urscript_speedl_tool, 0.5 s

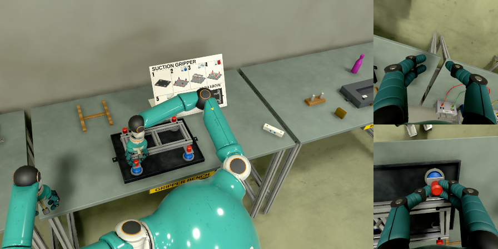R -161 1159 881, -7 100 -4, -93 -8 -36, 11, tips 0 -16 144, 12 13 146, -12 13 146. L -448 1043 570, -8 99 11, -79 0 -61, 38, tips 0 28 145, 12 -27 147, -12 -27 147. Base. Camera 1242, 4 72 70, 100 -6 0

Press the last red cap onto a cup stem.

speedl(in_tool([0.000, 0.000, 0.001, 0.00, 0.00, 0.00]), a=5) # right
rq_move(192) # right
set_thumb([0.000, -0.025, 0.003]) # right
set_index([0.000, 0.027, 0.001]) # right
set_middle([0.000, 0.028, 0.001]) # right
speedl(in_tool([0.000, 0.000, 0.000, 0.00, 0.00, 0.00]), a=5) # left
rq_move(178) # left
set_thumb([0.000, 0.000, 0.000]) # left
set_index([0.000, 0.000, 0.000]) # left
set_middle([0.000, 0.000, 0.000]) # left
set_base([0.000, 0.000, 0.000])
